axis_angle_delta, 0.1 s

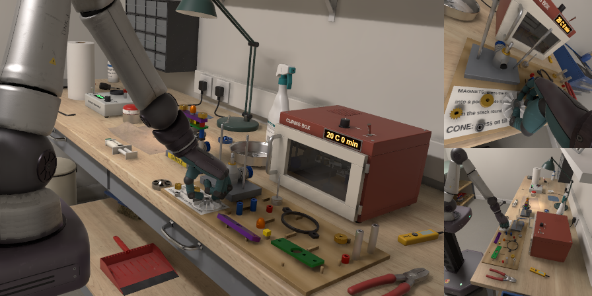R 470 67 19, 0 0 -100, 86 -50 0, 8, tips 18 30 106, 18 62 108, 7 44 71, -10 40 63, -21 39 57. Base. Camera -97 -702 456, 58 75 -31, 80 -59 7

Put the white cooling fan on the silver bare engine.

position: 0.0 0.0 2.9; rotation: 0.33 -0.84 0.43 0.1; gripper: 0.5; thumb: 0.0 0.1 -0.1; index: 0.1 -0.3 -0.1; middle: 0.0 0.0 -0.2; ring: 0.0 0.1 -0.2; little: 0.0 0.1 -0.2
base: 0.0 0.0 0.0
